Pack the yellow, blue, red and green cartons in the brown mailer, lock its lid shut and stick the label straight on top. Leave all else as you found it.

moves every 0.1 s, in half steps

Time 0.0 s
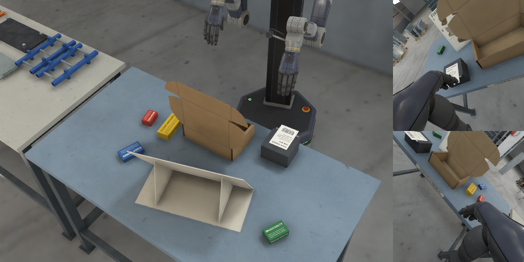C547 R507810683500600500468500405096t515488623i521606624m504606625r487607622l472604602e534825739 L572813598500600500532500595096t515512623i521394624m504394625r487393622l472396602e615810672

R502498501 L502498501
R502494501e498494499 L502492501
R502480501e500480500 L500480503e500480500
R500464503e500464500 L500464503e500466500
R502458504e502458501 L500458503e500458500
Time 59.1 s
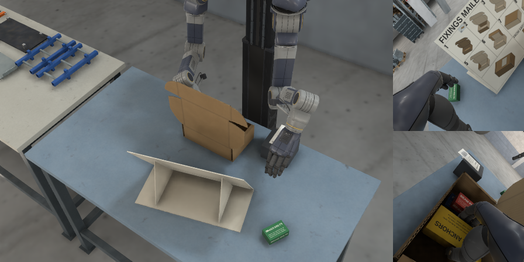C547 R494849575498600498583501445049t516513624i521577626m504577626r488577621l473577609e479815662 L553811494500600500565500576096t515512623i521394624m504394625r487393622l472396602e565807570

R497534503
R499514504
hold
R500496503
hold
R500498503t499526495i500485497m500492498r500497500 Lt500499500i500501500r500501500l500501500
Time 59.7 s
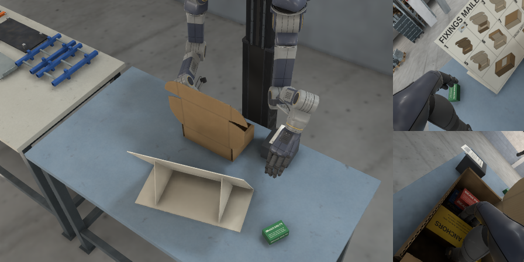C547 R494852575498600497583500445049t516513624i521577626m504577626r488577621l473577609e480815663 L553811494500600500565500576096t515512623i521394624m504394625r487393622l472396602e565807570

R500498503t499509499i500495499m500497499r500499500 Lm500501500
Rt500499500i500501500m500501500r500501500l500501500
Rt500498500i500502500m500502500r500502500l500503500 Ll500499500
Rt500497500i500503500m500503500r500504500l500504500
Rt500497500i500504500m500504500r500505500l500505500
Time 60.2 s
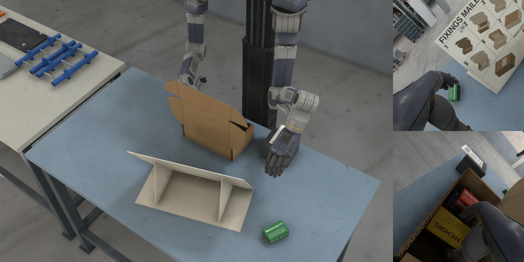C547 R494852575498600497583500445055t516510624i521579626m504579626r487579622l473580609e480815663 L553810494500600500565500576096t515511623i521395624m504395625r488394622l472396602e565807570

Rt500491500i500510500m500510500r500510500l500510500
Rt499494500
Rt499497500l500506499
Ri500501500l500502499
Rt500501500
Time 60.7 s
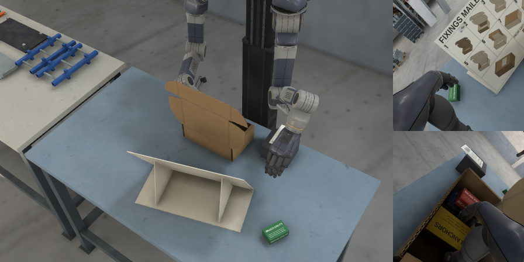C547 R494852575498600497583500445070t515504624i521589626m504589626r487589622l473589609e480815663 L553811494500600500565500576096t515511623i521395624m504395625r488394622l472396602e565807570

Rt500501500
R500498503 L500502497498502499500
R500488503 L493516465492510493500
R500472503 L488534431488518487500
R500438500 L487542417483522483500
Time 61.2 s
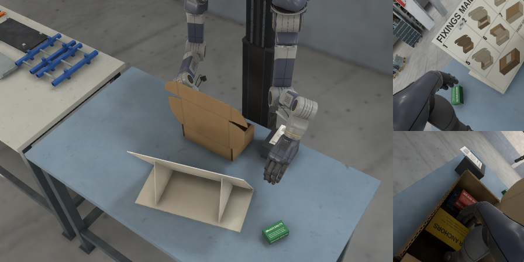C547 R494849576498600497583500445070t515504624i521589626m504589626r487589622l473588610e480815663 L552815486504600495570500571096t515511623i521395624m504395625r488394622l472396602e565805568

R500406500 L488542416482522484500
R503394505497502497500 L490540414481522486500
R506392511495504493500 L490540414479522487500
R511392515494506489500 L490544417479522487500
R513394516491508487500 L491548421479522487500
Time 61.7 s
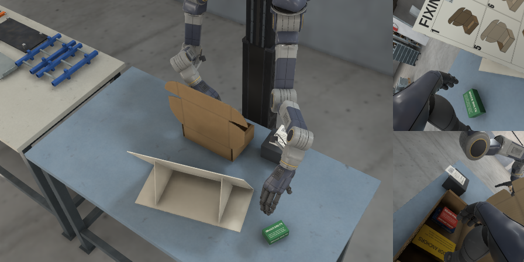C547 R496822577502600493582495442070t515504624i521589626m504589626r487589622l473588610e475813656 L549827461515596477583500555096t515511623i521395624m504395625r488394622l472396602e566799558

R508396518489510485500 L492562435476522488500
R503394515490512484500e471488472 L495568451478522489500
R494394510490516484500 L498544475485514493500
R482396506490520484500 L500512494
R471398496490522481500 L500500503
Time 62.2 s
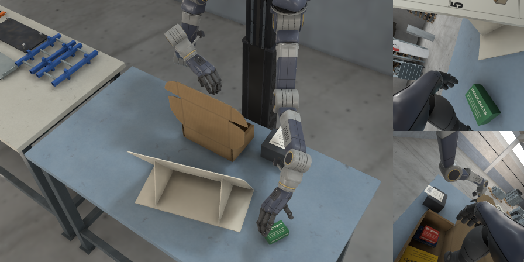C547 R496793579514597482571477433070t515504624i521589626m504589626r487589622l473588610e468810648 L548840449518591462591500542096t515511623i521395624m504395625r488394622l472396602e567795553

R459402486492526482500
R446414474495528485500
R435424465495528488500
R424438463498528490500
R414452465501526493500
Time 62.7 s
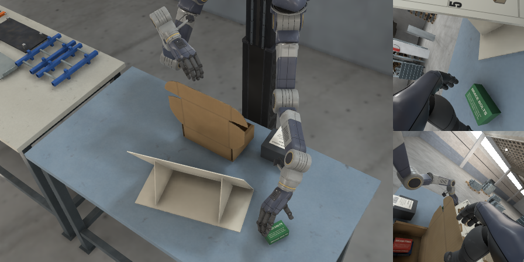C547 R480770571521594472548465419070t515504624i521589626m504589626r487589622l473588610e456801635 L548840449518591462591500542096t515511623i521395624m504395625r488394622l472396602e567795553

R404470473501524496500
R401484480501520498500
R397498490502518501500
R395508499502514504500
R396518510503512505500
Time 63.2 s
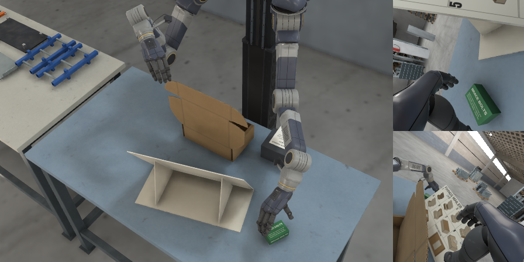C547 R453767565517594471532467411070t515504624i521589626m504589626r487589622l473588610e447795635 L548840449518591462591500542096t515511623i521395624m504395625r488394622l472396602e567795554

R398526517505510504500
R401532523505506504500
R403536527503504505500
R404538531503506505500
R407540534503504505500
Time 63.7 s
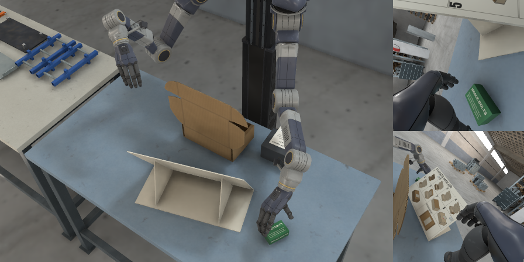C547 R425776571512596473527471408070t515504624i521589626m504589626r487589622l473588610e442794641 L548840449518591462591500542096t515511623i521395624m504395625r488394622l472396602e567795554

R410542536503502505500
R412544538503502505500
R413544539503502505500
R419540538503502505500
R451524523
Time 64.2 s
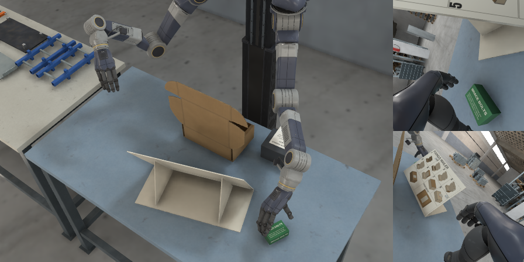C547 R400788581507597476527475407070t515504624i521589626m504589626r487589622l473588610e437793648 L548840449518591462591500542096t515511623i521395624m504395625r488394622l472396602e567795554

R485508508
L502498501
hold
hold
hold
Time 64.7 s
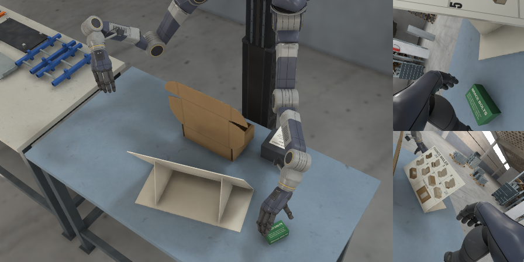C547 R398789582507597477527476407070t515504624i521589626m504589626r487589622l473588610e436792648 L548839449518591462591500542096t515511623i521395624m504395625r487394622l472396602e567795554

hold
hold
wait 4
L500502503
L499528504500498500500
L499554507500496500500
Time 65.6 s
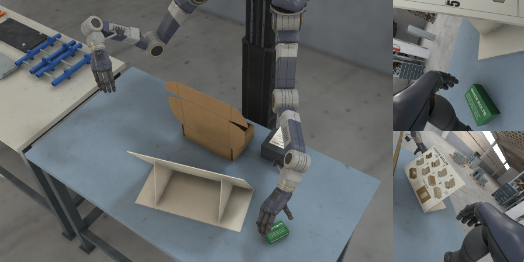C547 R398789582507597477527476407070t515504624i521589626m504589626r487589622l473588610e436792648 L548842449518591462590500543096t515511623i521395624m504395625r487394622l472396602e567796554

L501566508500494500500
L500562506499494502500
L500538506
hold
hold
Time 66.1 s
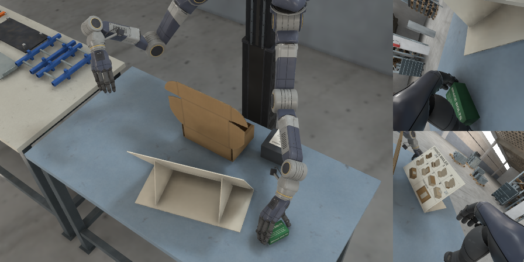C547 R398789582507597477527476407070t515504624i521589626m504589626r487589622l473588610e436792648 L548855450519591463589500546096t515511623i521395624m504395625r488394622l472396602e566797555

hold
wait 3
Lt500491501i500507501m500504500r500504500l500503502
Li500509501m500505500r500505500
Lt500491501m500505500r500505500l500503502
Lt500494500i500506500m500505500r500505500l500503502
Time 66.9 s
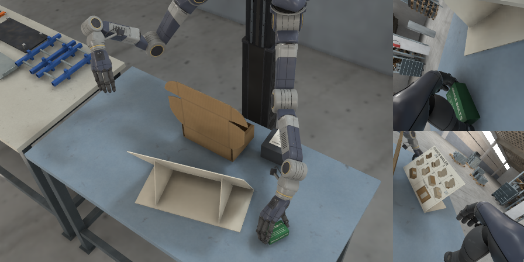C547 R398789582507597477527476407070t515504624i521589626m504589626r487589622l473588610e436792648 L548854450519591462589500546086t515502624i521404625m504399625r488399622l472399604e566797555

Lt500494500i500505500m500505500r500505500l500504502
Lt500497500i500505500m500505500r500505500l500504502
Lt499500500i500501500m500505500r500505500
Lm500505500r500505500l500503501
Lt500499500m500505500r500505500l501504502
Lm500505500r500505500
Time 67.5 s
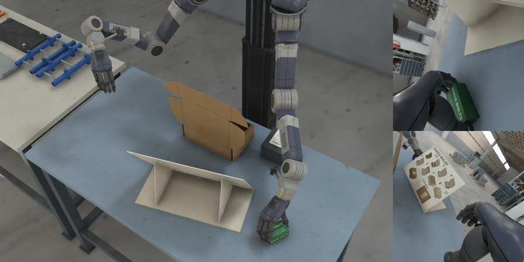C547 R398789582507597477527476407070t515504624i521589626m504589626r487589622l473588610e436792648 L548854450519591462589500546078t515501624i521407625m504407625r488408621l472406607e566797555

Lt500491501i500505501m500501500r500501500l500506502
Lt501477501i500511501m500504500r500502500
Lt501465498i500517500m500507500r500504500l500503501
Lt501463496i499518499m500509499
Li499519499r500506500
L499496502t501465496m500510499
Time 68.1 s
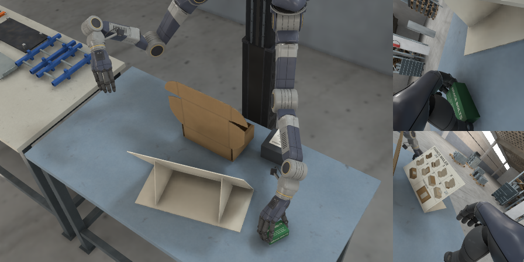C547 R398789582507597477527476407070t515504624i521589626m504589626r487589622l473588610e436792648 L548854450519591463589500546074t515497625i521409625m504408625r487408621l472411609e566797555

L499490502i500519500
L502482501
L502470501
L500458503
L500446503
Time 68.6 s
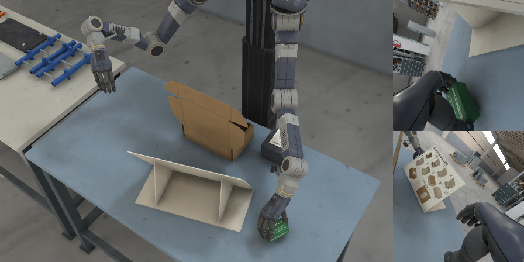C547 R398789582507597477527476407070t515504624i521589626m504589626r487589622l473588610e436792648 L548849450519591462589500546074t516497625i521408625m504408625r487408621l472411609e566797556

L500440503
L500438503t499466496
L500452503
L502476501
L502492501
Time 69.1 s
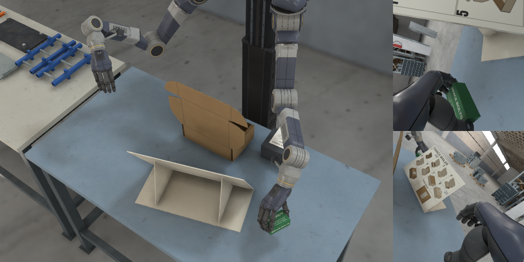C547 R398789582507597477527476407070t515504624i521589626m504589626r487589622l473588610e436792648 L548837450519591462589501546074t516497625i521408625m504408625r487408621l472411609e566797555

hold
Lt498466496r501506500
B497501500
B487505500
B474510500
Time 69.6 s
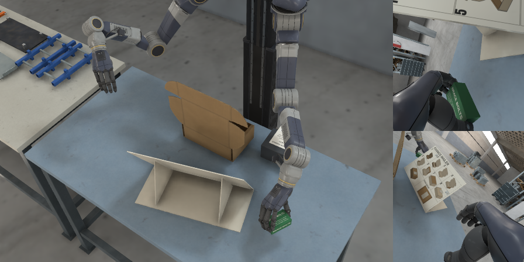C547 R400790583507597477527476407070t515504624i521589626m504589626r487589622l473588610e438792650 L550837452520591463589500546074t515497625i521408625m504408625r488408621l472411609e568797556

L509494508500500500500 B462515500
B453518501
B446521501
B444522500
B447521500
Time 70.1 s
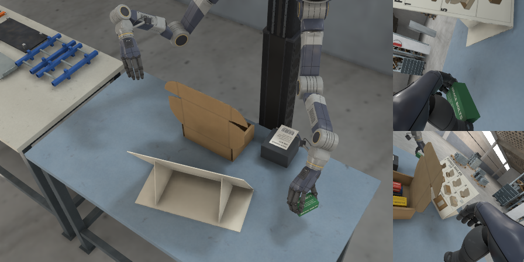C547 R427789600507597476527476407070t515504624i521589626m504589626r487589622l473588610e462793664 L577837469519591463589500546074t515497625i521408625m504408625r488408621l472411609e592797571

B453518500
B461514500
B473510500
B486505501
hold
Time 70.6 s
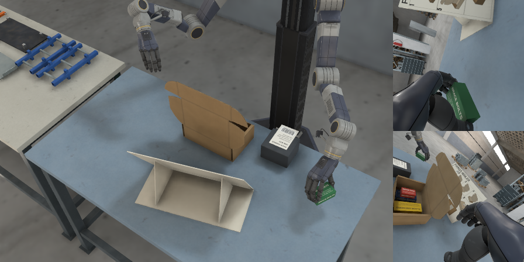C547 R442789609506597476527476407070t515504624i521589626m504589626r487589622l473588610e478792675 L592837478519591463589500546074t515497624i521408625m504408625r488408621l472411609e608796581

hold
hold
Lt498466496m501510499
hold
hold
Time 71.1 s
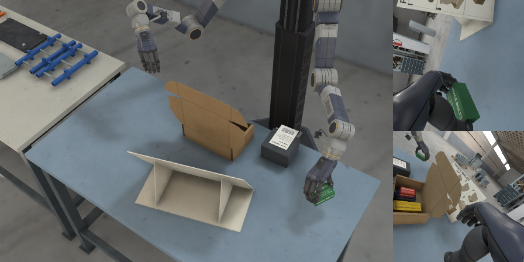C547 R440789609507597477527476407070t515504624i521589626m504589626r487589622l473588610e478792675 L591837477519591463589500546074t514497624i521409625m505408625r488408621l472411609e608797582

hold
hold
hold
L495494509
L477484541500496500500
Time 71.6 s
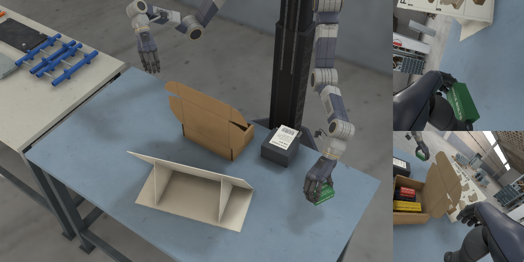C547 R440789608507597477527476407070t515504624i521589626m504589626r487589622l473588610e478792675 L590837478520591463588500547074t514497624i521409625m505408625r488408621l472411609e608797582

L456474573500494500500
L444470589500492500500
L443470591500492500500
L443474591500492500500
L444478589500490500500
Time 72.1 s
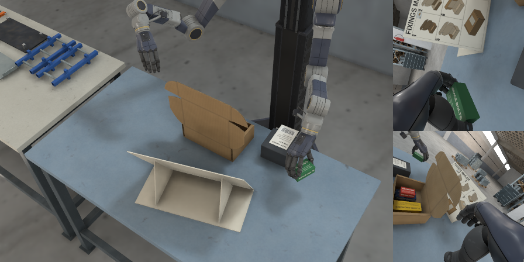C547 R440789609507597477527476407070t515504624i521589626m504589626r487589622l473588610e478792675 L575830502522591464585500553074t514497624i521409625m505408625r488408621l472411609e605808600

L444480589502490501500t501466497
L444482589502490501500
L441482589500490500500
L438482587500490500500
L435482584500490500500
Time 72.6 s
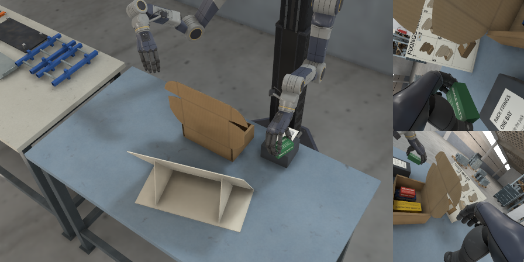C547 R440789609507597477527476407070t515504624i521589626m504589626r487589622l473588610e478792675 L559825526525591466579501561074t515498624i521409625m505408625r488408621l472411609e605812614

L434484583500490500500
L431484580502490501500
L427484575502490501500
L424484572500490500500
L423484571501490498500
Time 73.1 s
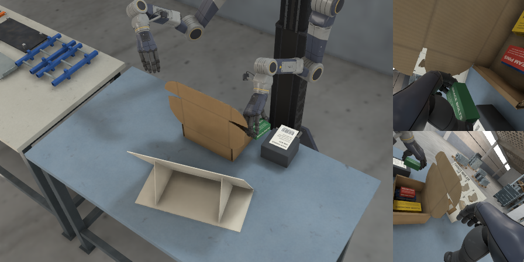C547 R440789609507597477527476407070t515504624i521589626m504589626r487589622l473588610e478792675 L539821547528591469573501568074t515498624i521409625m505408625r488408621l472411609e602813617

L420486568501492498500
L418488564500492500500
L415490561500492500500
L415492559500492500500
L412498556500492500500
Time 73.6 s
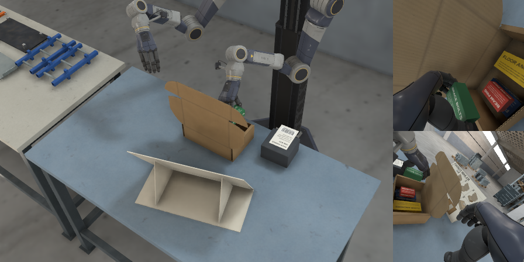C547 R440789609507597477527476407070t515504624i521589626m504589626r487589622l473588610e478792675 L515820564531591472567500574074t515498624i521409625m505408625r488408621l472411609e587808613

L412504553502492501500
L410514546500492500500
L413528539500492500500
L434552527500492500500
L456570515
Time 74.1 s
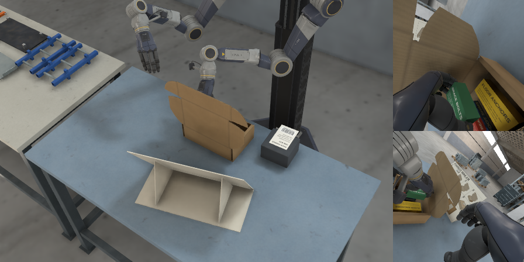C547 R440789609507597477527476407070t515504624i521589626m504589626r487589622l473588610e478792675 L493829575535590474561499579074t515498624i521409625m505408625r488408621l472411609e569798613

L481578507500498503500t502466497m500510500
L496572502
L506556500
L506536500
L503516500
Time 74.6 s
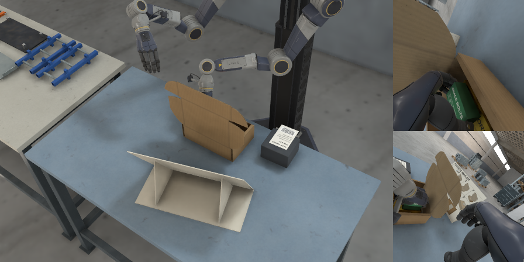C547 R440789609507597477527476407070t515504624i521589626m504589626r487589622l473588610e478792675 L491845575534591474560500580074t516498625i521409625m504408626r488408621l472411609e569799615

hold
hold
Lt499466496r500506501
L504498501
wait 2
L506498500
